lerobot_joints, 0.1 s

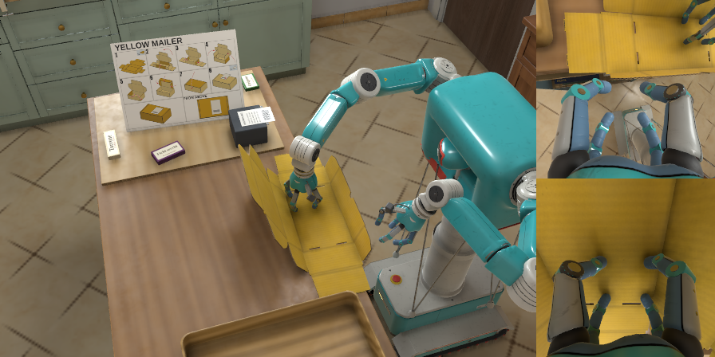R joints 111 18 -109 45 -52 78 -90, 591 -55 15, 0 -1 -100, 65 -76 1, 70, tips 0 -42 123, 41 0 123, 0 42 123, -42 0 123. L joints 83 75 -55 134 -98 76 29, 433 195 105, 48 -23 -85, 50 -72 48, 55, tips 0 34 123, 34 0 123, 0 -34 123, -34 0 123. Torso joints 323. Base. Camera 986 1001 1329, -18 -66 -73, -96 28 -2
{"right_j1.pos": 111.1, "right_j2.pos": 18.0, "right_j3.pos": -109.4, "right_j4.pos": 44.5, "right_j5.pos": -52.2, "right_j6.pos": 77.8, "right_j7.pos": -90.1, "right_grip.pos": 55, "right_thumb_x.pos": 0.0, "right_thumb_y.pos": -41.7, "right_thumb_z.pos": 123.2, "right_index_x.pos": 40.8, "right_index_y.pos": 0.0, "right_index_z.pos": 122.8, "right_middle_x.pos": 0.0, "right_middle_y.pos": 41.6, "right_middle_z.pos": 123.0, "right_ring_x.pos": -41.5, "right_ring_y.pos": 0.0, "right_ring_z.pos": 122.9, "left_j1.pos": 83.0, "left_j2.pos": 75.2, "left_j3.pos": -54.7, "left_j4.pos": 133.7, "left_j5.pos": -98.4, "left_j6.pos": 76.3, "left_j7.pos": 28.8, "left_grip.pos": 44, "left_thumb_x.pos": 0.0, "left_thumb_y.pos": 34.2, "left_thumb_z.pos": 122.7, "left_index_x.pos": 34.4, "left_index_y.pos": 0.0, "left_index_z.pos": 123.2, "left_middle_x.pos": 0.0, "left_middle_y.pos": -34.4, "left_middle_z.pos": 123.3, "left_ring_x.pos": -34.3, "left_ring_y.pos": 0.0, "left_ring_z.pos": 123.0, "t1.pos": 323.5, "forward.pos": 0.0, "left.pos": 0.0, "turn_left.pos": 0.0}

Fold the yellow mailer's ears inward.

{"right_j1.pos": 110.1, "right_j2.pos": 17.3, "right_j3.pos": -109.7, "right_j4.pos": 44.0, "right_j5.pos": -52.4, "right_j6.pos": 77.4, "right_j7.pos": -90.3, "right_grip.pos": 56, "right_thumb_x.pos": 0.0, "right_thumb_y.pos": -41.7, "right_thumb_z.pos": 123.4, "right_index_x.pos": 46.6, "right_index_y.pos": 0.0, "right_index_z.pos": 123.8, "right_middle_x.pos": 0.0, "right_middle_y.pos": 42.4, "right_middle_z.pos": 123.2, "right_ring_x.pos": -41.0, "right_ring_y.pos": 0.0, "right_ring_z.pos": 123.7, "left_j1.pos": 78.5, "left_j2.pos": 78.6, "left_j3.pos": -56.6, "left_j4.pos": 127.7, "left_j5.pos": -96.4, "left_j6.pos": 70.7, "left_j7.pos": 21.6, "left_grip.pos": 44, "left_thumb_x.pos": 0.0, "left_thumb_y.pos": 34.3, "left_thumb_z.pos": 122.6, "left_index_x.pos": 34.5, "left_index_y.pos": 0.0, "left_index_z.pos": 123.2, "left_middle_x.pos": 0.0, "left_middle_y.pos": -33.7, "left_middle_z.pos": 123.2, "left_ring_x.pos": -34.4, "left_ring_y.pos": 0.0, "left_ring_z.pos": 122.9, "t1.pos": 323.4, "forward.pos": 0.0, "left.pos": 0.0, "turn_left.pos": 0.0}
